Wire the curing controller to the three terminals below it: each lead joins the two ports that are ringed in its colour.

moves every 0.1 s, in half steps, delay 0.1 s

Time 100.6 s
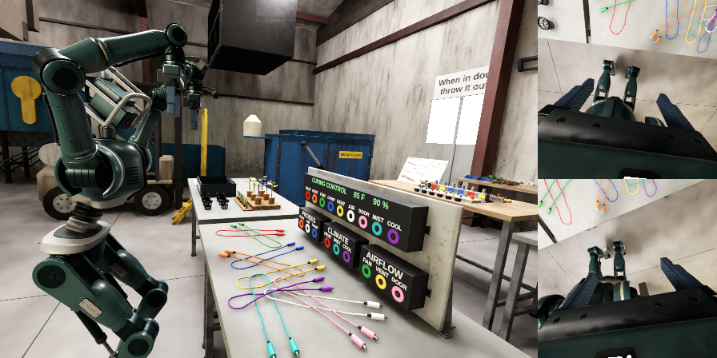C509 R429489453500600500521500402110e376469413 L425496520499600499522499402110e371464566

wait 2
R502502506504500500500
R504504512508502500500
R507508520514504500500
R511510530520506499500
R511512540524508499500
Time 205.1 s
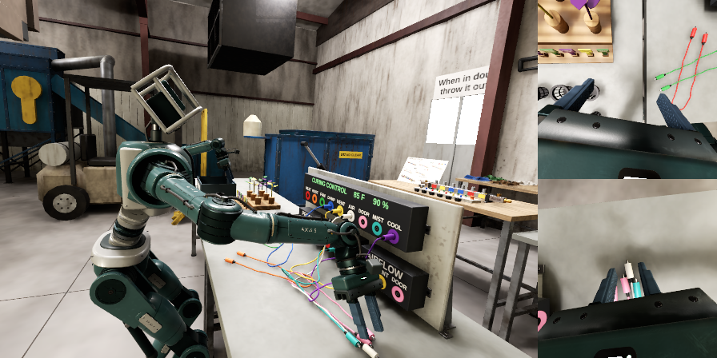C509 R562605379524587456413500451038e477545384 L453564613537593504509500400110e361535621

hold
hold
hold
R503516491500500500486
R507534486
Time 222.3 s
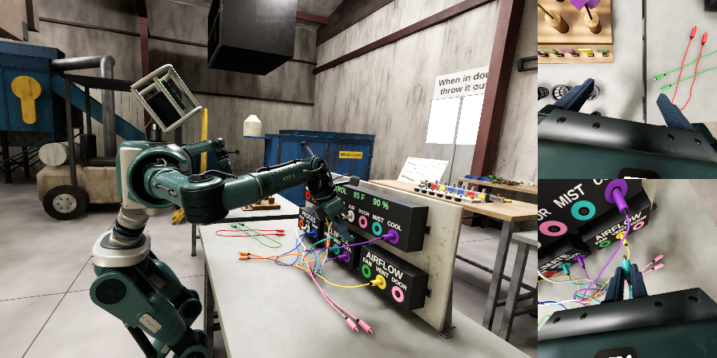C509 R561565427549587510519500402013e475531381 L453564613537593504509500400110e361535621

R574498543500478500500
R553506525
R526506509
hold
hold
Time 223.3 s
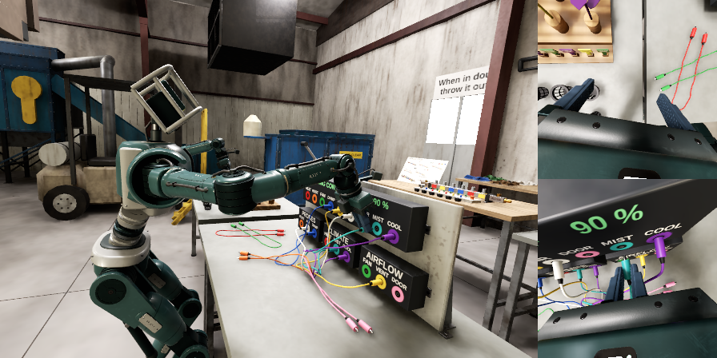C509 R577565436547587516533500406013e486531393 L453564613537593504509500400110e361535621

R523500508
R519498507
R518498504
R518500504
R520500505
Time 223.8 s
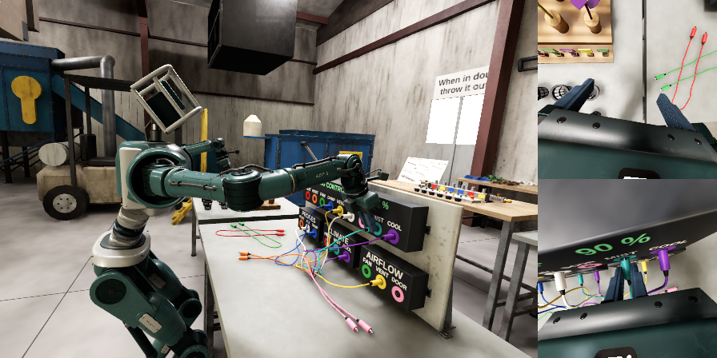C509 R581565437546588516533500406013e489531398 L453564613537593504509500400110e361535621

hold
hold
hold
R506500500
R501500498
R499500497
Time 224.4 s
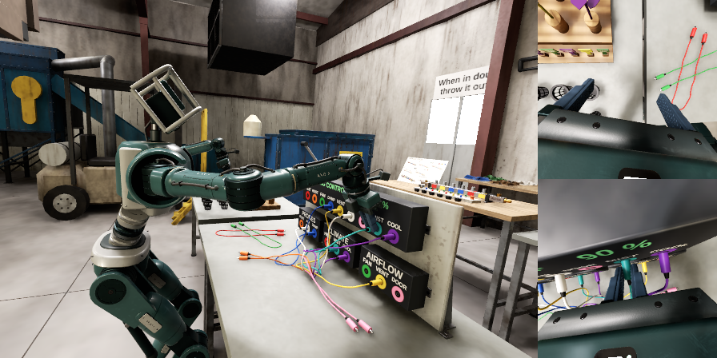C509 R581565437546588516533500406013e489531398 L453564613537593504509500400110e361535621

hold
hold
hold
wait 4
R499498496500500500525
hold
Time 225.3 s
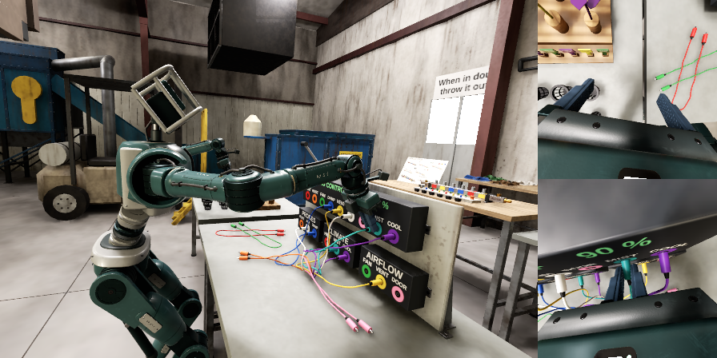C509 R581565437547587517533500406014e489531397 L453564613537593504509500400110e361535621

hold
R499500502
hold
hold
hold
hold
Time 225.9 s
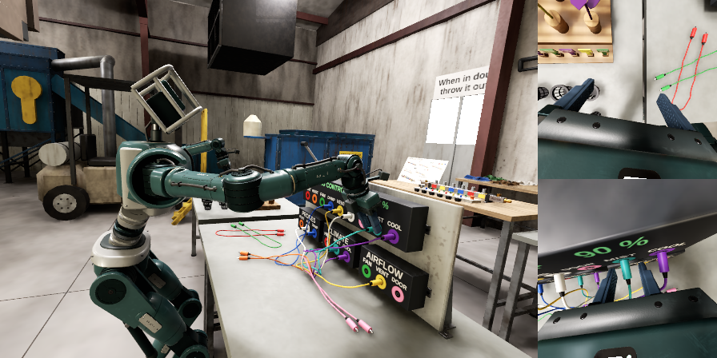C509 R581565437547587516533500406038e488531397 L453564613537593504509500400110e361535621

R491494497
R474482489500502500500
R454472469501512498500
R432470446501528498500e444490436
R425488429501546498500
R437516420501562496500
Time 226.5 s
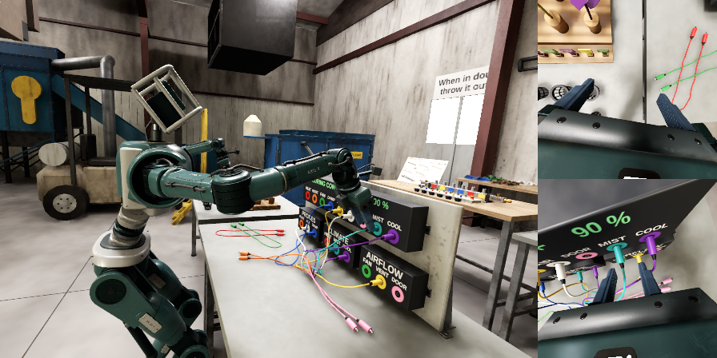C509 R570560429550586510520500402038e478530384 L453564613537593504509500400110e361535621

R456544419499570496500
R472560422499572496500
R485570433499574496500
R495574441499574496500
R503582448497574497500
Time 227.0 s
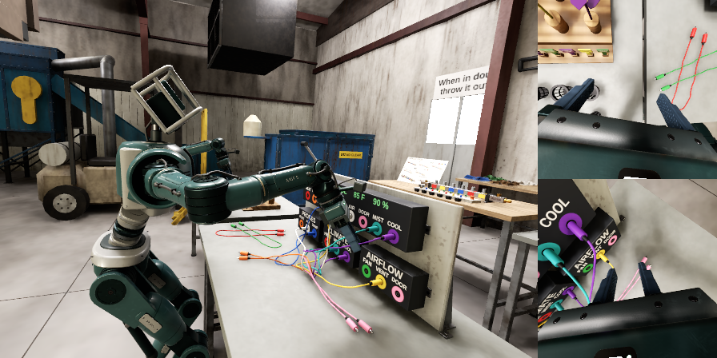C509 R561573409550584476457500410038e473534380 L453564613537593504509500400110e361535621

R512588453497574497500e545516539
R517598464497568497500e552518550
R520602473497558497500
R519594483499540497500
R513570494501520498500
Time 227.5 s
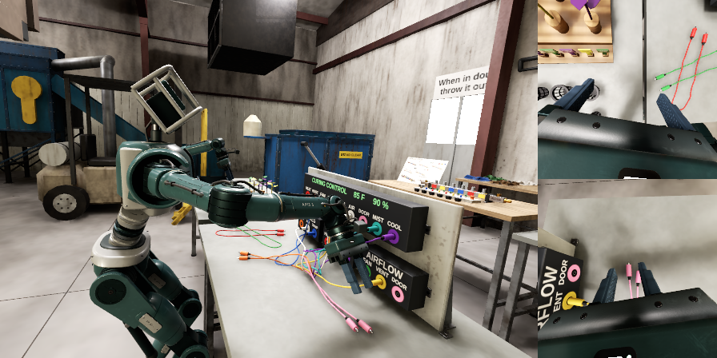C509 R565598399529581449414499449038e485540392 L453564613537593504509500400110e361535621

R507540498
R504516501500500500500
hold
hold
hold
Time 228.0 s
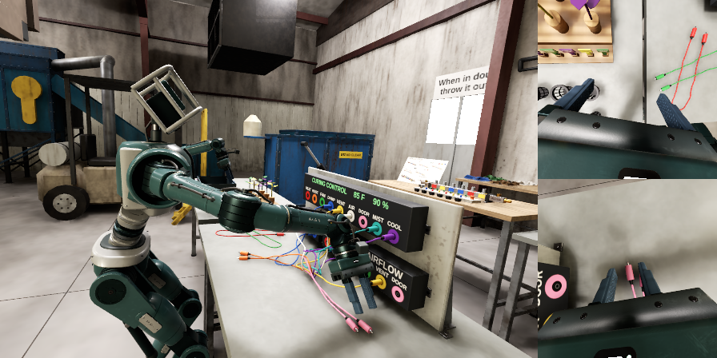C509 R567605399527581448412499453038e487542395 L453564613537593504509500400110e361535621

hold
hold
hold
R501500503
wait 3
R501518503500502500486
R504534506
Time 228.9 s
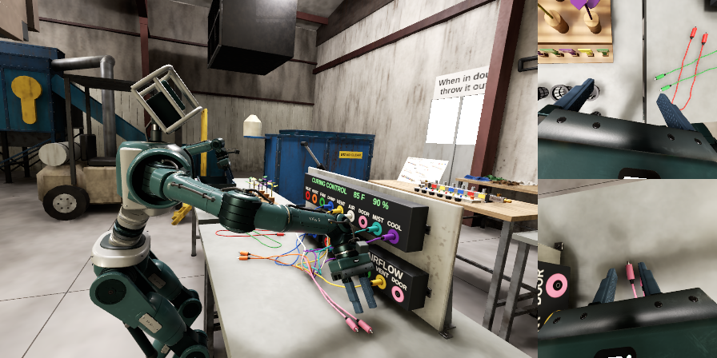C509 R567605399527581448412500453038e487543395 L453564613537593504509500400110e361535621

R504540506
R503536503
R501532503501500498500
R499528502
R499516502
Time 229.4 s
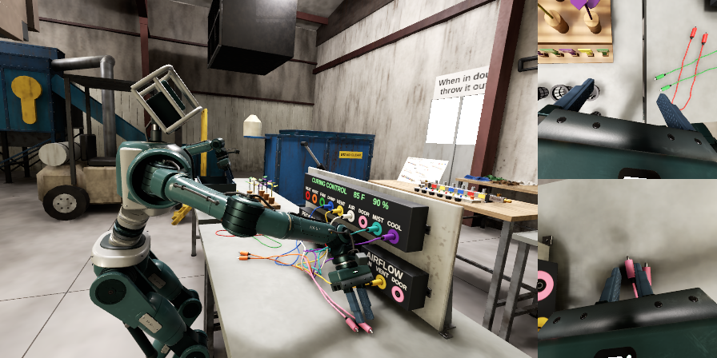C509 R567615400527581448411500454024e488547398 L453564613537593504509500400110e361535621

R500506500
hold
hold
hold
R500500500500500500476
hold
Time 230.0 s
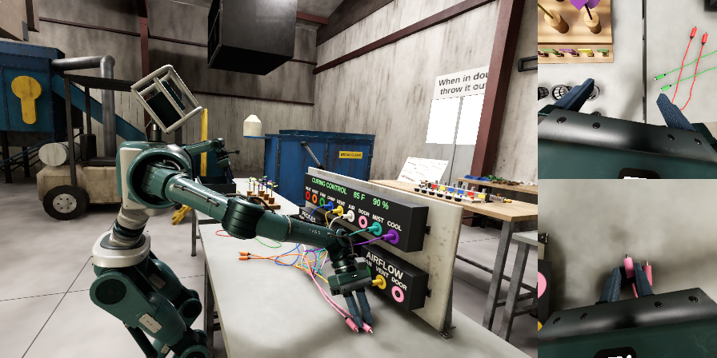C509 R567616400527581448411500454024e488547398 L453564613537593504509500400110e361535621

hold
hold
hold
hold
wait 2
R496482499
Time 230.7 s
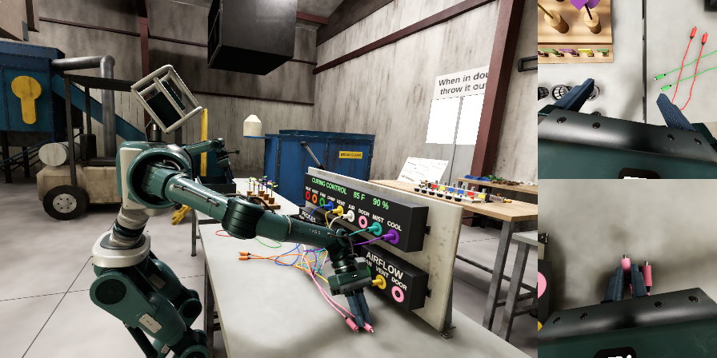C509 R567616400527581448411500454014e488547398 L453564613537593504509500400110e361535621

R492460497500494500500
R491440497500476500500e475466457
R488436498498460499500e461464444
R490448499498446499500e448468437
R495468502500436500500
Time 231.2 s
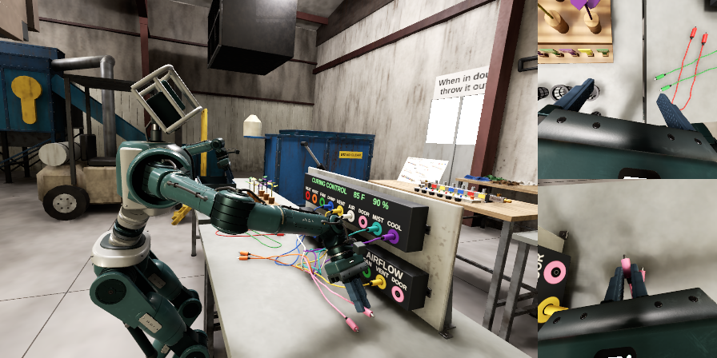C509 R565603400540581456426500432014e480540387 L453564613537593504509500400110e361535621

R497482503499432502500
R496486505500432500500
R496488505498434499500
R494488506498434499500
R495488507498432499500
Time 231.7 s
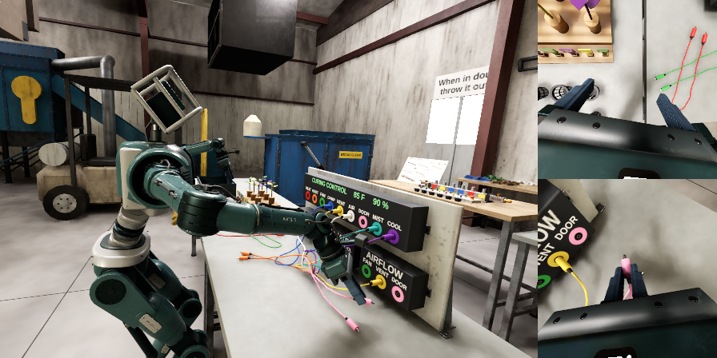C509 R564599401557581487478500402014e467538375 L453564613537593504509500400110e361535621

R501490509500432500500
R524498517500434500500
R548506526498440499500
R572516532498460499500
R580520531498480499500
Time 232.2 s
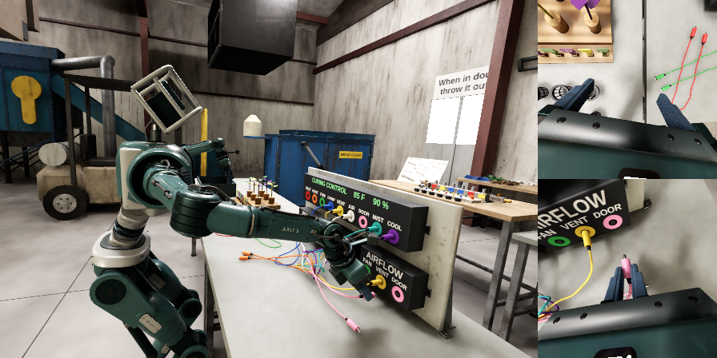C509 R572600406556581518530500405014e471539378 L453564613537593504509500400110e361535621

R567520526e565512555
R545514516
R523504506
hold
hold
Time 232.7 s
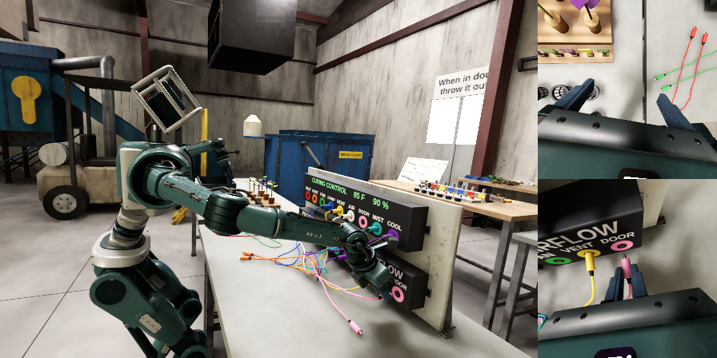C509 R583603410556581519533500406014e480541387 L453564613537593504509500400110e361535621

hold
hold
R511502504
R522504510502498501500
R526504511
R521500507500500500500
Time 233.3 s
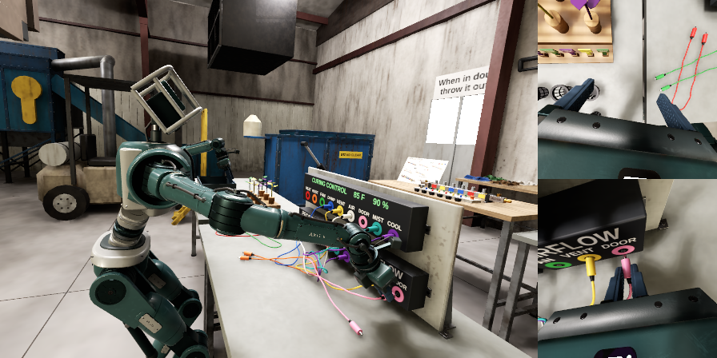C509 R586603412555581520534501406014e484542391 L453564613537593504509500400110e361535621

R518498504
R519498507
R519500507
R521500505
R520500505
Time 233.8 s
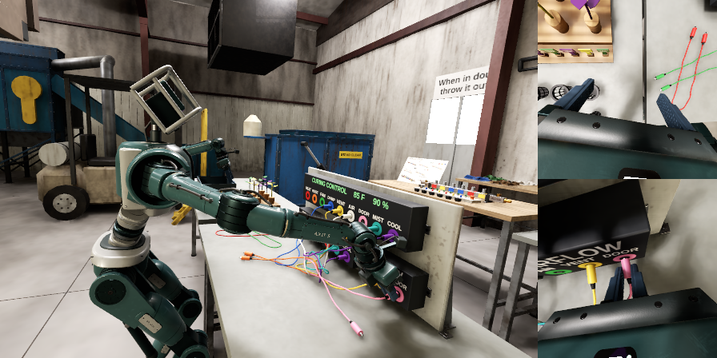C509 R589603412554582520534500406013e486543395 L453564613537593504509500400110e361535621

hold
hold
R506500502
R500500500
R498500499
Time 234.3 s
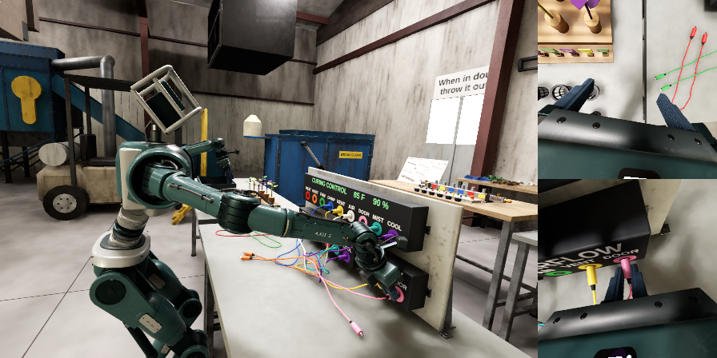C509 R589603412554582519533500406013e486543394 L453564613537593504509500400110e361535621

hold
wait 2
R500498500501500498500
R500500500501500498525
hold
hold
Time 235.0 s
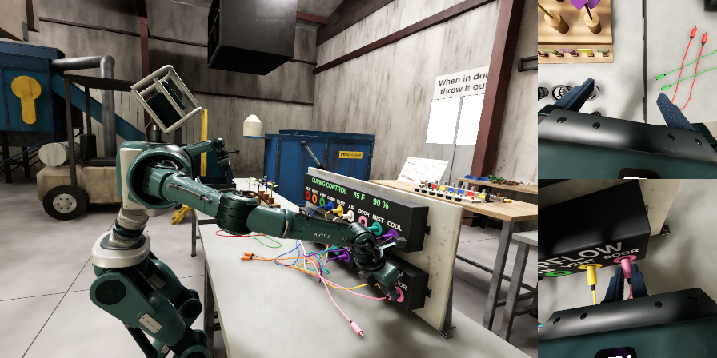C509 R589603413555581519533500406022e485543393 L453564613537593504509500400110e361535621

hold
hold
hold
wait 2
R494492498500504500500
R484478492499510502500
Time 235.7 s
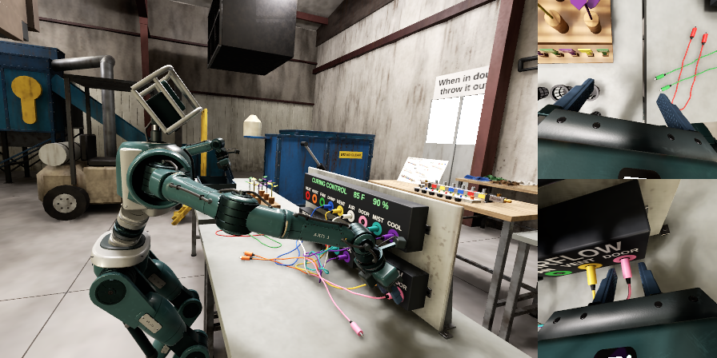C509 R589603412556581519533500406038e485543392 L453564613537593504509500400110e361535621

R473466486499524502500
R467464480501540503500
R465470479501552504500
R467482478501562504500e490474486
R471490479501566504500e497480501
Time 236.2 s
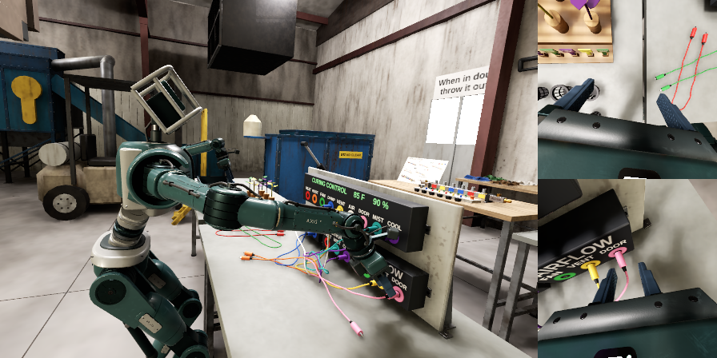C509 R581595408557582501501500400038e479536385 L453564613537593504509500400110e361535621

R473496480503566503500
R472498482503566503500
R470500483502568505500
R470498483504568506500
R467498484505568504500
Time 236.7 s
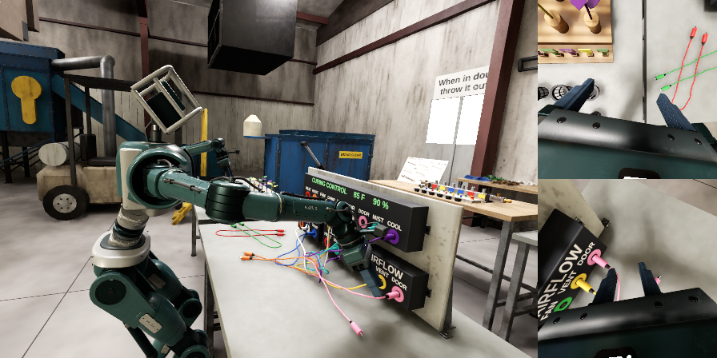C509 R574594403545584470444500417038e482535389 L453564613537593504509500400110e361535621

R465502484503566503500
R465508484503566503500
R465522484504560501500e520502522
R463542485504554501500
R467552486504538501500
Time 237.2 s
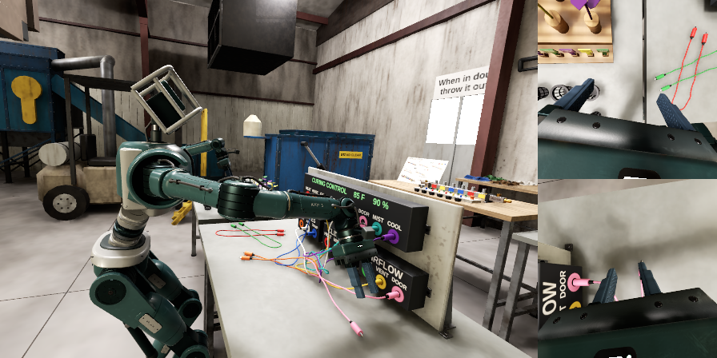C509 R565597398520586453408500461038e487536394 L453564613537593504509500400110e361534621

R478548490502520501500
R489532494
hold
R500504500
R500500500
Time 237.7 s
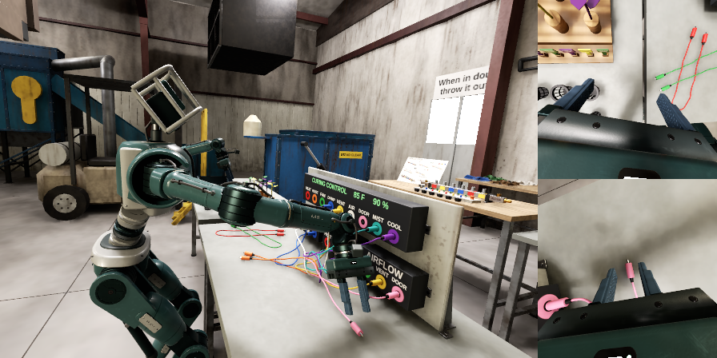C509 R561605396514586451404500474038e487539394 L453564613537593504509500400110e361535621

hold
hold
R499516502
R500532506
R500538506501498503500
R501534504
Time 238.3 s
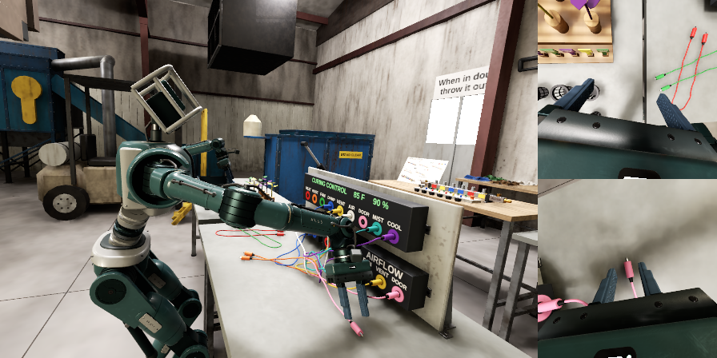C509 R560611397513587452404500473038e487541395 L453564613537593504509500400110e361535621

R500530500
R500526500
R500516500
hold
hold
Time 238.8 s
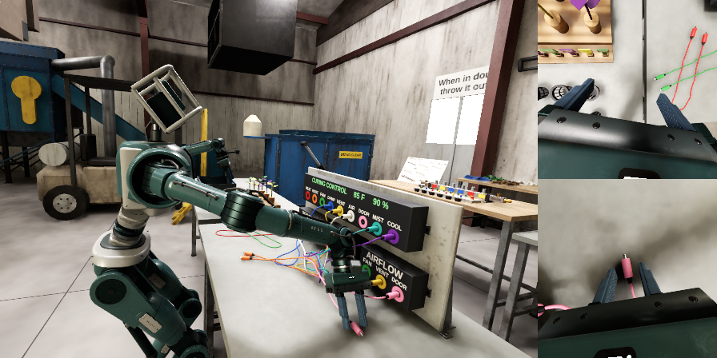C509 R560616397513587452404499473038e488543397 L453564613537593504509500400110e361535621

hold
hold
R500500500500500500462
hold
hold
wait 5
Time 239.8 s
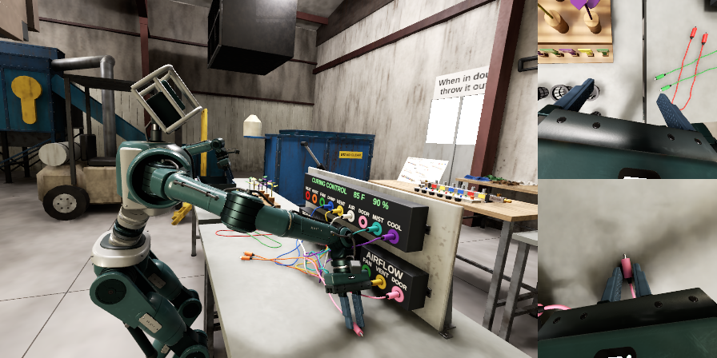C509 R560616397513587452404499473015e488543397 L453564613537593504509500400110e361535621

hold
hold
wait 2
R499478504500494500500
R497454508501484498500
R493422514501470498500e470462458
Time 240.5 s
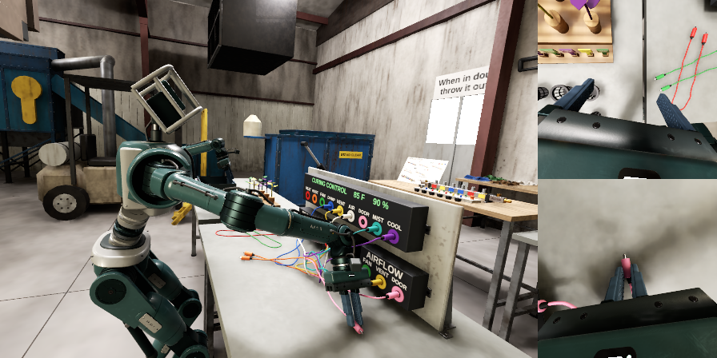C509 R560611398516587453405500468013e486541394 L453564613537593504509500400110e361535621

R488404523498456499500e462458451
R483398536498442499500e455464446
R479406548498434499500e453474454
R478418556500430500500
R478428562500428500500
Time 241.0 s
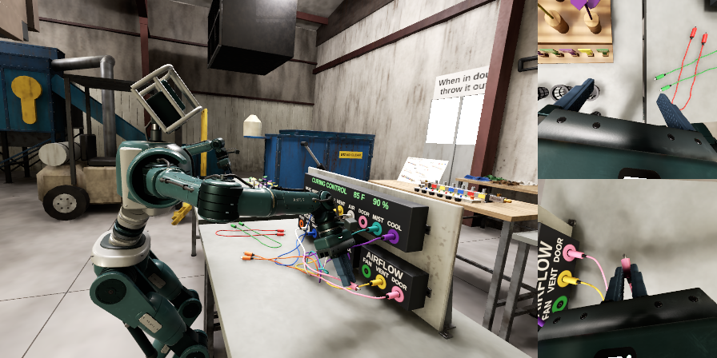C509 R556588408538586467434500425013e475533381 L453564613537593504509500400110e361534621

R479434567500428500500
R482436570498428499500
R490438575498428499500
R501442581500430500500
R518446593500430500500
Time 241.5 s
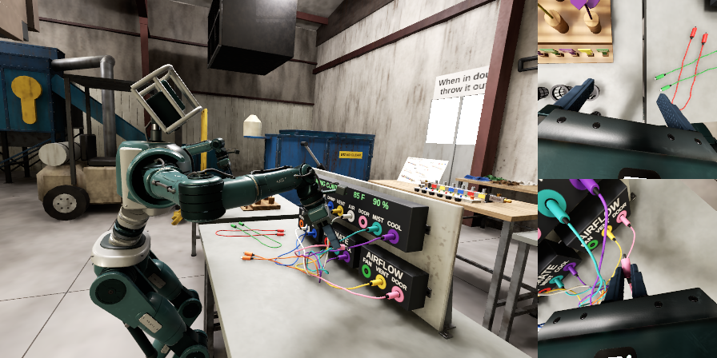C509 R552571427551586497493500400013e470531378 L453564613537593504509500400110e361534621

R537452600500434500500e542476536
R560470593500448500500
R573488575501466498500
R566504549501484498500
R546508525
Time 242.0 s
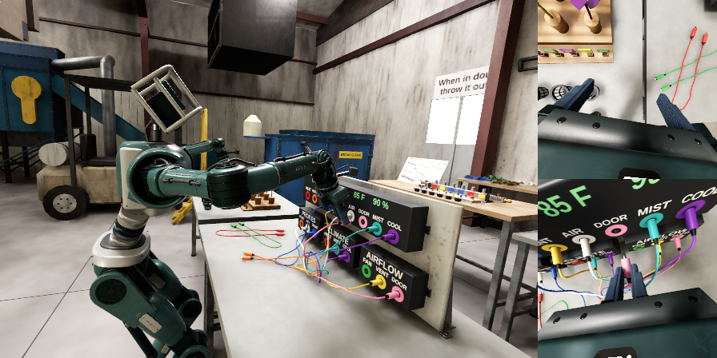C509 R566565449548586517533501406013e483527390 L453564613537593504509500400110e361535621

R525506509498500499500
hold
R501502498500500500500
hold
R500500500
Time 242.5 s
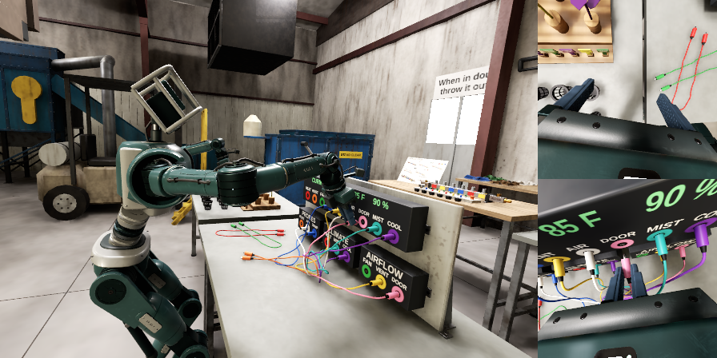C509 R569565450548586517533501406013e485527393 L453564613537593504509500400110e361535621

hold
hold
hold
R508500501
R516502503498500499500
R519502507
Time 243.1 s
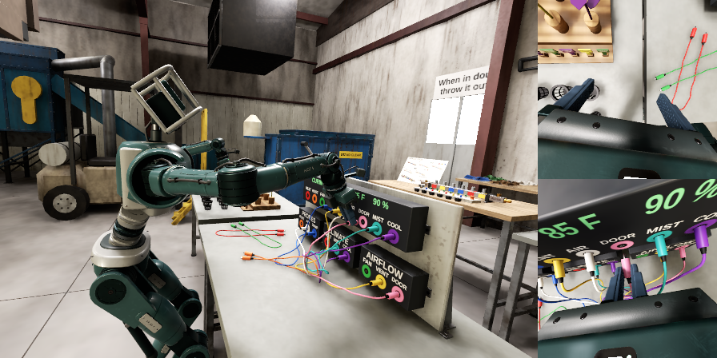C509 R571565450548586517533500406013e486527394 L453564613537593504509500400110e361535621

R517500506
R517498506
R519500507
R519500507
R521500505
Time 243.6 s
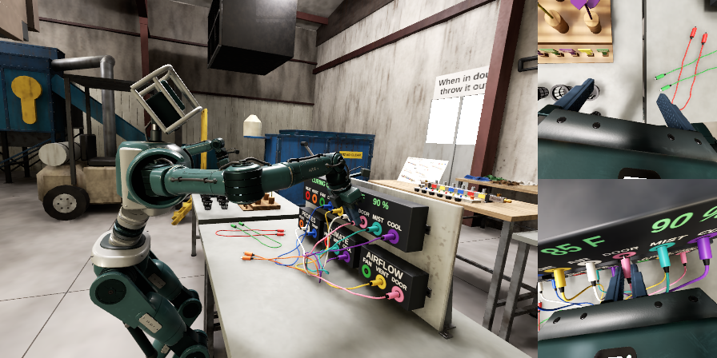C509 R574565451547587516533500406013e489527398 L453564613537593504509500400110e361535621

R525500507501500496500
R527502507
R523502506
hold
hold
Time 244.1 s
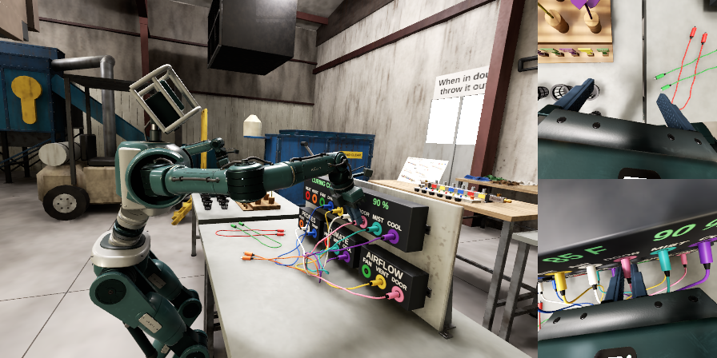C509 R575565452546587516533500406013e490526400 L453563613538593504509500400110e361535621

R508502501
R498502499
R496502499
hold
hold
hold
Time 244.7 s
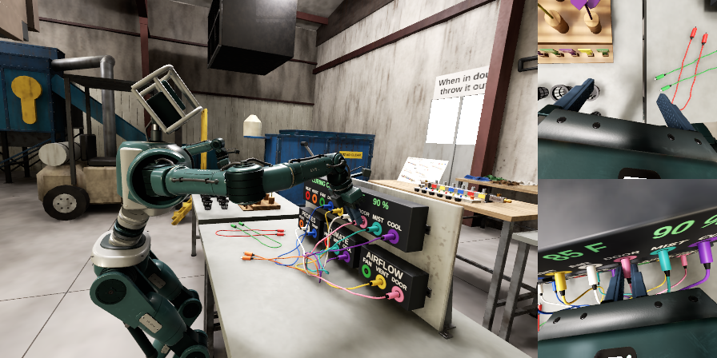C509 R575565452549586517533500406013e489527398 L453564613537593504509500400110e361535621

R496502499499500502525
hold
hold
hold
hold
hold
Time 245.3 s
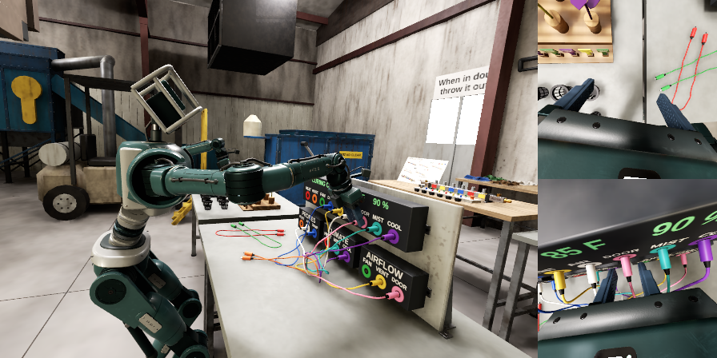C509 R575566452548586516533500406038e489527398 L453564613537593504509500400110e361535621

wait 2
R492492499
R476482496
R450468497e473484467
R423458507501502498500
R408462531501504498500
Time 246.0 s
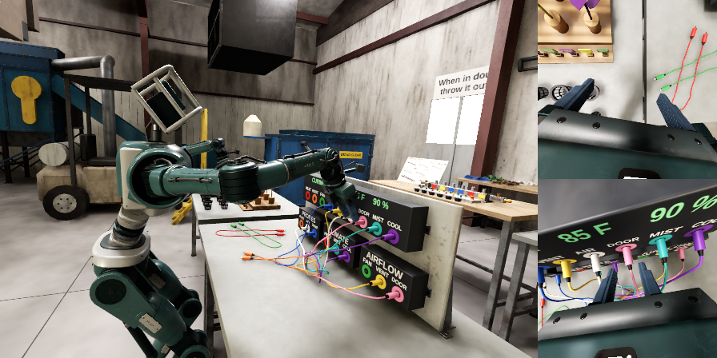C509 R565560452549586516532500405038e484524392 L453564613537593504509500400110e361535621

R407480560500506500500
R412498586502508501500
R420510599503508499500
R425518603501508498500e532482547
R431522605501508498500
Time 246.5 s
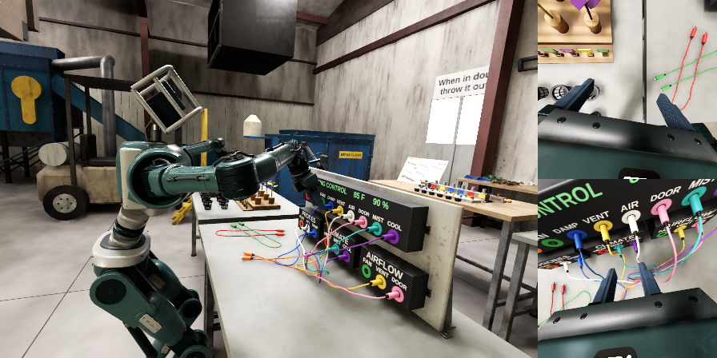C509 R543559472551585514526500403038e487522396 L453564613537593504509500400110e361535621

R436524609501508498500
R442532611502508501500
R452536612502508501500e542490602
R461542611501508498500
R466544613501508498500
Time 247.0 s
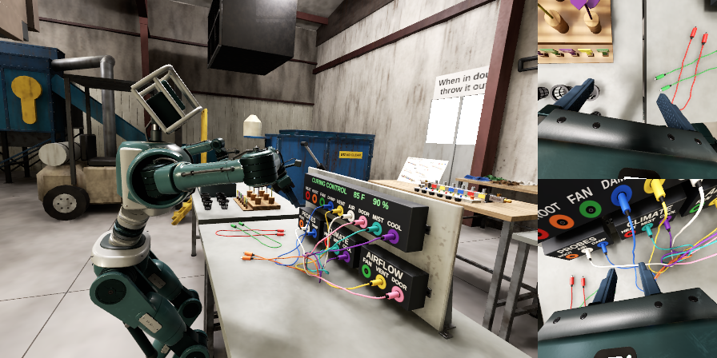C509 R529567501554584510518500402038e497519421 L453564613537593504509500400110e361535621

R468546614501508498500
R468544614501508498500
R471546613501508498500e502516621
R475550614503508497500
R483554613501508496500
